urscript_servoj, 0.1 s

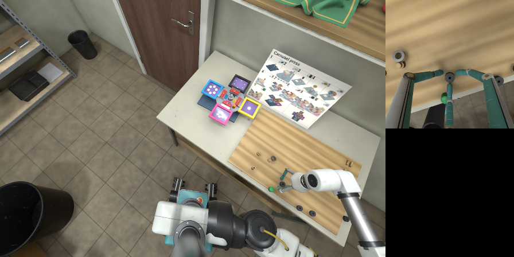R joints 86 117 -89 129 -92 81 0, 251 -460 23, 0 0 -100, -98 -22 0, 37, tips 0 -25 200, 21 12 199, -22 12 199. Torso joints 262. Base. Camera 130 -2 960, 36 6 -93, 16 -99 -1
servoj([1.5087, 2.0353, -1.5531, 2.2453, -1.6087, 1.4079, -0.0039])
rq_move(201)
set_thumb([0.000, -0.025, 0.200])
set_index([0.021, 0.012, 0.199])
set_middle([-0.022, 0.012, 0.199])
set_torso([0.262])
set_base([0.000, 0.000, 0.0000])

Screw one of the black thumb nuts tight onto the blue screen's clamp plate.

servoj([1.5089, 2.0365, -1.5535, 2.2458, -1.6091, 1.4073, -0.0043])
rq_move(204)
set_thumb([0.000, -0.022, 0.200])
set_index([0.019, 0.011, 0.199])
set_middle([-0.020, 0.011, 0.199])
set_base([0.000, 0.000, -0.0001])
